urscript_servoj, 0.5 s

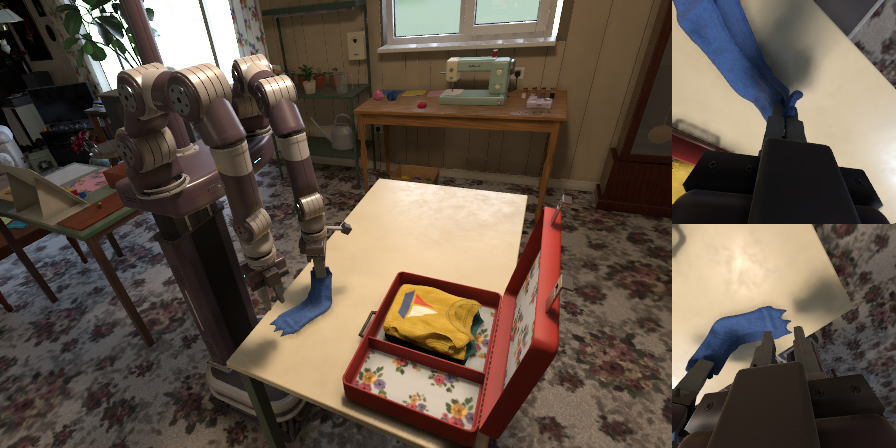R joints 8 37 39 102 -3 2 23, 360 -231 142, 0 0 -100, -47 -88 0, 26. L joints -35 58 31 78 0 14 -120, 381 -37 82, 0 0 -100, -42 91 0, 6. Torso joints 843. Base. Camera 854 -727 770, -42 73 -54, 89 44 -11
servoj([0.1354, 0.6494, 0.6893, 1.7721, -0.0517, 0.0306, 0.4076]) # right
rq_move(184) # right
servoj([-0.6132, 1.0050, 0.5408, 1.3575, -0.0021, 0.2415, -2.0895]) # left
rq_move(238) # left
set_torso([0.843])
set_base([0.000, 0.000, 0.0000])

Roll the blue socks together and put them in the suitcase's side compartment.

servoj([0.1351, 0.6493, 0.6895, 1.7724, -0.0513, 0.0298, 0.4074]) # right
servoj([-0.6127, 0.8440, 0.5121, 1.4463, -0.0014, 0.3406, -1.9602]) # left
rq_move(244) # left
